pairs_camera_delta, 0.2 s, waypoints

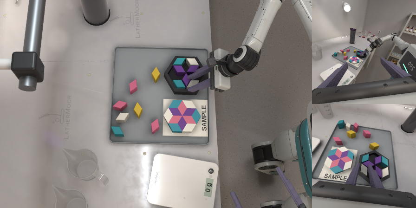R 126 -72 1562, -56 25 79, 2 -95 32, 34. L 274 218 1224, -30 -72 62, 85 -51 -17, 128. Camera 2414, 0 -32 -95

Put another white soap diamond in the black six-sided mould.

R: position x=+0 y=-1 z=+3 rotation rx=+0.1 ry=+0.4 rz=+0.1 grip=+6 | L: position x=+0 y=+0 z=+0
